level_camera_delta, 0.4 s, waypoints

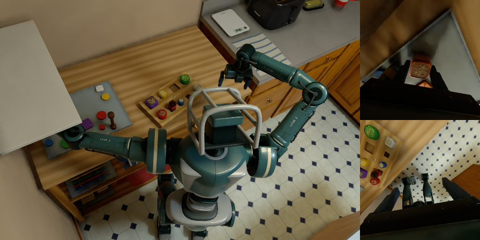R 342 1007 816, 0 100 1, 100 0 0, 110. L -540 1256 737, 0 100 1, 33 -1 94, 50. Base. Camera 1299, 8 85 52, 100 -10 0

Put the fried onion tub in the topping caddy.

R500500500 L500500500500500500487 B500500500
